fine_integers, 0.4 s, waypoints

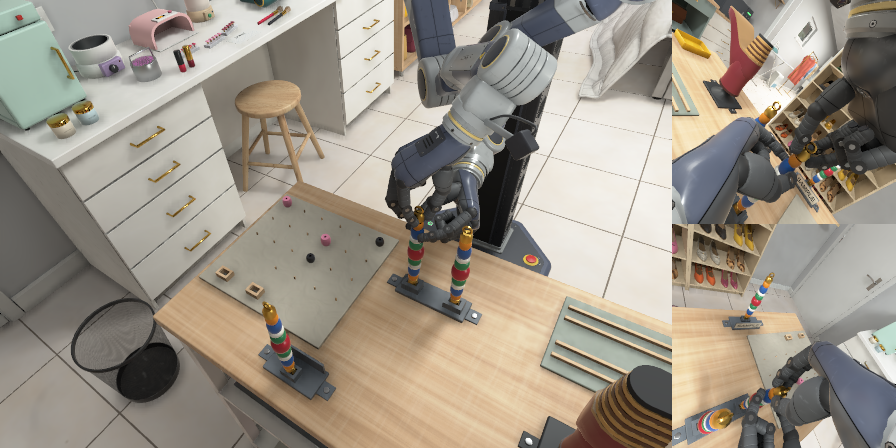R 561 49 193, 0 0 -100, 65 -76 0, 9, tips 15 34 125, 24 56 126, 7 59 125, -10 42 56, -22 41 51. L 556 49 155, 85 -50 -17, -51 -86 0, 5, tips 15 -33 124, 15 -63 125, 7 -45 63, -10 -43 56, -22 -42 51. Base. Camera 992 237 652, -55 -45 -71, -55 83 -9
56055,4883,19326,-29447,-10873,-56,918,1479,3355,12451,2398,5618,12599,665,5927,12532,-1005,4190,5614,-2178,4127,5103,55588,4884,15536,21021,-5711,17640,542,1506,-3348,12430,1530,-6271,12477,694,-4508,6267,-1024,-4283,5594,-2201,-4159,5053,0,0,0

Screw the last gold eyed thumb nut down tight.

55919,5033,19363,-30977,-5402,12,0,1499,3461,12451,2404,5532,12605,666,5829,12533,-1005,4190,5514,-2138,4128,5094,55645,4880,15481,21024,-5725,17632,0,1474,-4667,12025,1736,-4924,12030,692,-4511,6260,-1059,-4229,5577,-2162,-4160,5042,-5,6,3
